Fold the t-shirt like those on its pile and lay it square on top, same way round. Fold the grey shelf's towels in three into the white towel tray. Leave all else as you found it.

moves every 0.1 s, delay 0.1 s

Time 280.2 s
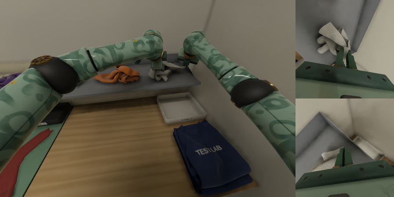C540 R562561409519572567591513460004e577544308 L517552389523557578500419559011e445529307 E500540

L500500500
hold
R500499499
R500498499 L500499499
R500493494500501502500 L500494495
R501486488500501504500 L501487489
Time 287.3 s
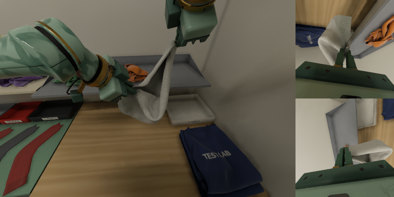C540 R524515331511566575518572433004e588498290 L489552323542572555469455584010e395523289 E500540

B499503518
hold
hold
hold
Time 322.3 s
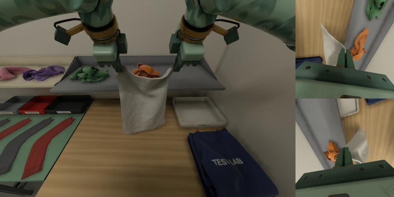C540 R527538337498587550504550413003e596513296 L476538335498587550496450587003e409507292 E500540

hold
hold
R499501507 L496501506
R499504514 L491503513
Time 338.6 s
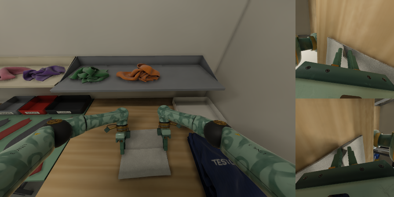C540 R528654317503577436503436423018e565581299 L465654311503577437497563577018e422578297 E500540

R498496510504500500500 L500495511504500501500
R499497506503500500500 L500497507
R500498502 L500499502501500500500
L500499499
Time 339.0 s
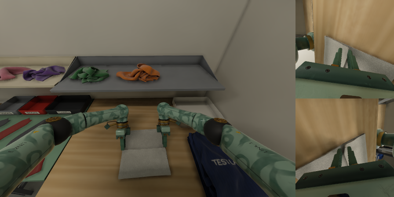C540 R527652321503581441503441420018e565579300 L465652315502581441496559581018e422576298 E500540

hold
hold
R500499504504500501512 L500499504504500500512
R499498510508500501500 L500498510508500500500
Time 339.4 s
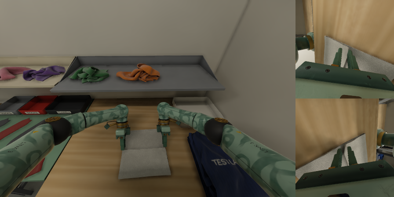C540 R527652321503581441503441419018e565579300 L465652315502581441497559581018e422576297 E500540

R498497515511500501500 L499497516512500500500
R497498519513500500500 L498498520514500501500
R497500523515500500500 L498499524515500501500
R496501525515500501500 L499500526515500500500
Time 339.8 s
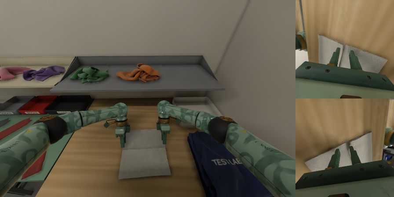C540 R526651327502589454504454411030e569577300 L464652322502589455496545589030e419574297 E500540

R497501527515499501500 L499502528515499500500
R496502528515499501500 L499503529515498501500
R496505531515498501500 L498505531515498501500
R496507532515498501500 L498507532514498501500
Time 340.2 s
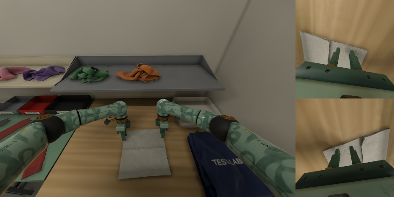C540 R525652339501597474505474403030e570576301 L464652334501597475495525597030e418573297 E500540

R497507526512498501500 L499507527511499501500
R498505519509499500500 L500505520509499500500
R499503510 L500502510
hold
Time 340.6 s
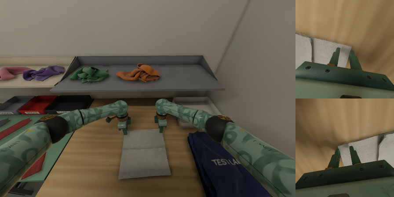C540 R523655350501600491508491401030e566577301 L463655345500600491493509599030e420574298 E500540

hold
hold
hold
hold
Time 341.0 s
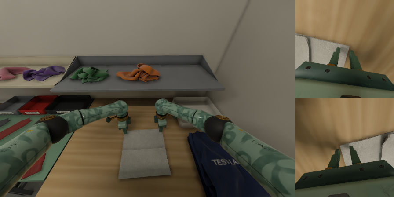C540 R523655351501600493508493401030e565577301 L463655346501600493492507599030e420574298 E500540

R500501500 L500502499
R500503500 L500504500
R500505500 L500505500
R500506500499500500500 L500506499499500500500
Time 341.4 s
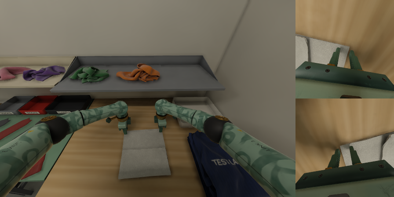C540 R523656351501600493507493401030e565577301 L463657346501600493492507599030e420575298 E500540

R500507500 L500507499
R500507500 L500507500
R500505499 L501505500
R500503500499500500500 L501504500
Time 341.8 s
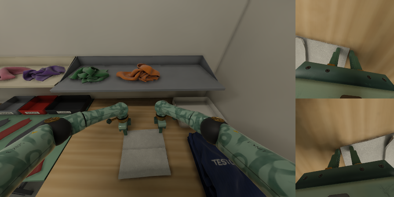C540 R523659351501600492507492401030e562578300 L463660346501600492492508599030e422577297 E500540

R501502500
hold
hold
R500501499501500500492 L499500499499500500492
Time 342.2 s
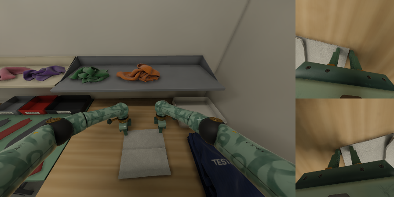C540 R523659351501600491508491401030e560579300 L463660346501600492492508599030e423577297 E500540

hold
R501501500500500500492 L500501500500500500492
L500501500
R501501500500500500493 L500501500500500500494
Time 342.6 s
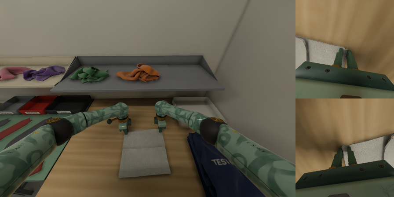C540 R523659351500600491508491401017e561579300 L463660346501600491492509599015e423577298 E500540

hold
R501502500500500499496 L500501500500500500497
hold
R500502500500500500497 L499501500501500500497
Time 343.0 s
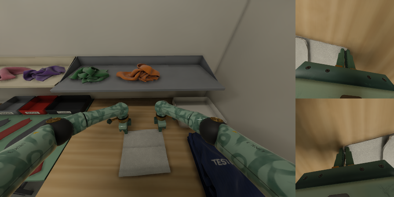C540 R523659351501600491508491401007e560579300 L463660346501600491493509599005e423577298 E500540

hold
R501502500
hold
R501502500500500500497
hold
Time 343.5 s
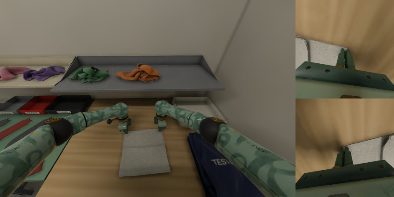C540 R523659351500600491508491401004e561579300 L463660346501600492493509599004e423577297 E500540

hold
R501496497503500499500 L500495497501500501500
R501489493505500499500 L500487493504500501500
R501482488506500500500e536492502 L500480488506500501500
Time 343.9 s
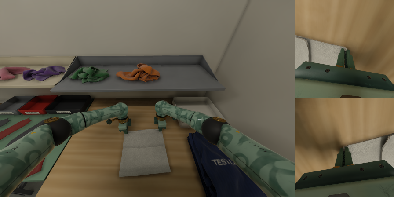C540 R523658351501600492508492401003e563579300 L463659345501600492492508599004e422577297 E500540

R501478484506500501500 L500476484507500500500e472485497
R502477481506500501500 L501476482507500500500
R502478480507500501500 L501477481506500501500
R502478479507500500500 L501478479506500501500
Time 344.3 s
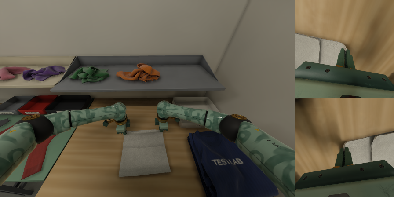C540 R524649344500600503508503400003e578575300 L464649338500600504492496600004e410571295 E500540

R503478477506500500500 L501478477507500501500
R502480476506500501500 L501481475507500501500
R502484475507500500500 L501485475506500501500
R503491474507500500500 L502492475507500500500
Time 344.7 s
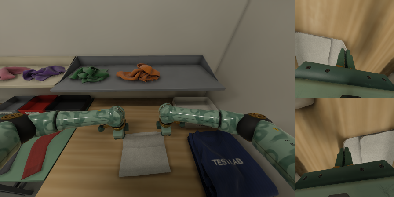C540 R525640334499599514508514401003e589571298 L464640328499599514492486599004e402566293 E500540

R502497473508500500500 L501497474508500501500
R502500472508500500500 L501501472508500501500
R502501471508500501500 L502502472508500501500
R502503471508500501500 L502503472508500501500
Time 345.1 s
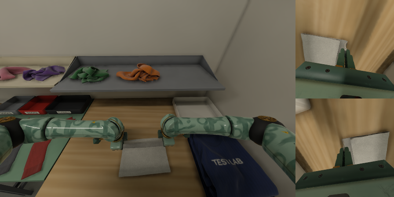C540 R526639322498597525507525404003e596571295 L465639317498597525493475596004e398567290 E500540

R502504472509500500500 L502504473508500501500
R502507473508500500500 L501507475508500501500
R502510474507500500500 L501511476508500501500
R502514475507500500500 L502514477508500500500
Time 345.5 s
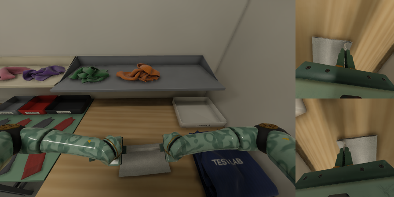C540 R526641310497593536507537407003e599576291 L466641306497593537493463593004e398572287 E500540

R503518476508500501500 L502517478507500500500
R502519477507500501500 L501519479506500501500
R502519479506500500500 L501519481506500501500
R501515484505500500500 L500516486505500500500
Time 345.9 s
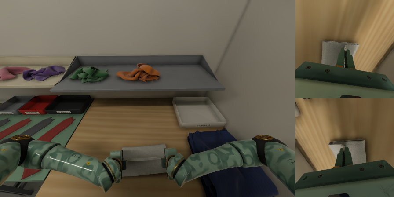C540 R527649300496589546507546411003e600584286 L467649297496589546493454589004e399581283 E500540

R501511489504500500500 L500511491504500500500
R501506494 L500506495
hold
hold
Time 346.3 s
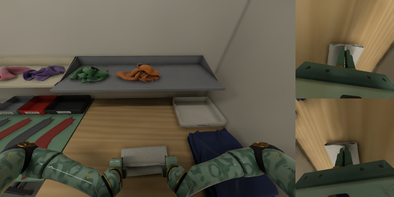C540 R528653296496587550507550414003e599589282 L467653293496587550493450586004e401586280 E500540

hold
hold
R500500500500500500515 L500499500500500500514
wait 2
R500499500
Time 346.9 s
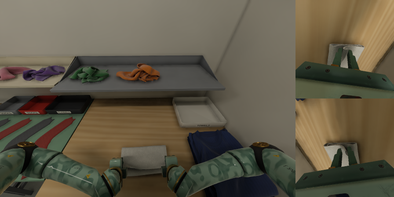C540 R528653296496587550507550414018e599589282 L467653293496587549493450587018e401586280 E500540

hold
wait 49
R501501500
hold
R500500500
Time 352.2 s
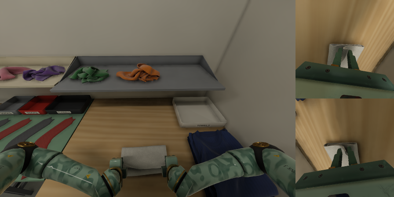C540 R528653297496587550507550414018e599589282 L467653293496587550493450587018e401586280 E500540

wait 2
R500497495 L500498494e501500501
R501495489499500500500 L500496489
R501494486 L500495487499500500500
R501494487499500500500e500501499 L500496487
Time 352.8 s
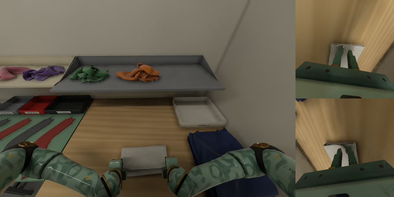C540 R528652294496587549507549413018e599589281 L467652291496587550493450586018e401587279 E500540

R500496492 L500497492
hold
hold
hold
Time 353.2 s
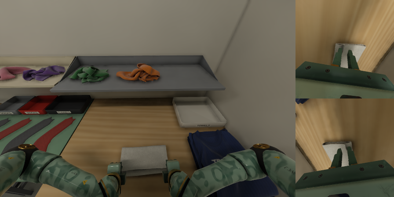C540 R528651291496587548507549413018e600590281 L467651288496587549493451587018e401588278 E500540

R500497499500496498532 L500497499499504502532
R500494499499492497500 L500494499499508503500
R501491500499488495500 L499491499499511504500
R501489501500486494500 L499489500499514506500
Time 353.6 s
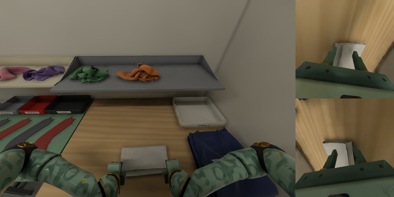C540 R528649291495588547515548413050e600589282 L467649288498588548502452588050e400586279 E500540

R500489501500485494500 L499490500498515506500
R500491501499485494500 L499491500498515506500e499485510
R500494501499485494500 L499493500499515506500e500486510
R500496501500485494500 L500495500500515506500
